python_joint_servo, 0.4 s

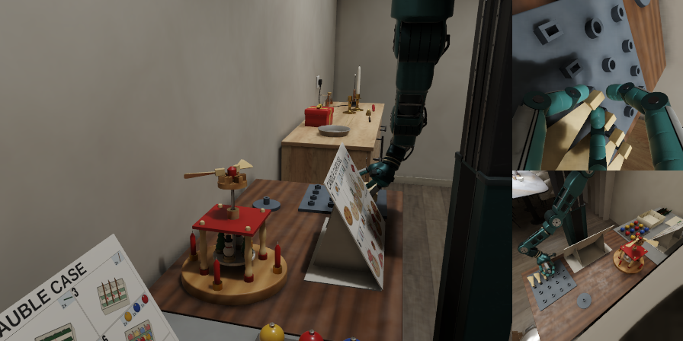R joints 99 41 30 21 -100 -49, 155 -461 48, 73 -18 -66, 22 -85 47, 25, tips 0 -21 153, 18 10 153, -18 10 152. Torso joints 714. Base. Camera 322 1125 612, 11 -95 -29, -99 -12 -1
arm.servo_j([1.730, 0.712, 0.527, 0.359, -1.752, -0.860])
arm.gripper.move(0.025)
arm.move_thumb(0.000, -0.021, 0.153)
arm.move_index(0.018, 0.010, 0.153)
arm.move_middle(-0.018, 0.010, 0.152)
torso.move(0.714)
base.move(0.000, 0.000, 0.000)

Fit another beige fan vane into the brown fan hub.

arm.servo_j([1.731, 0.713, 0.525, 0.357, -1.751, -0.859])
arm.gripper.move(0.014)
arm.move_thumb(0.000, -0.014, 0.153)
arm.move_index(0.014, 0.008, 0.153)
arm.move_middle(-0.013, 0.007, 0.153)
